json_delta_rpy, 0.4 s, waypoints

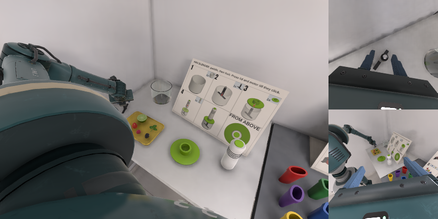R 357 -289 429, 18 94 -30, 98 -17 6, 110. L 348 687 56, 28 55 -78, 89 -45 0, 48. Base. Head 48 43. Camera 85 62 582, 49 54 -68, 74 -67 0

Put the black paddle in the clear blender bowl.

{"right": {"position": {"x": -0.1, "y": -0.2, "z": 0.0}}, "left": {"position": {"x": -0.2, "y": 0.1, "z": -0.2}, "rotation": {"roll": 0.1, "pitch": 0.0, "yaw": 0.0}, "grip": 0.07}, "base": {"forward": -0.1, "left": -0.1, "turn_left": 0.0}}
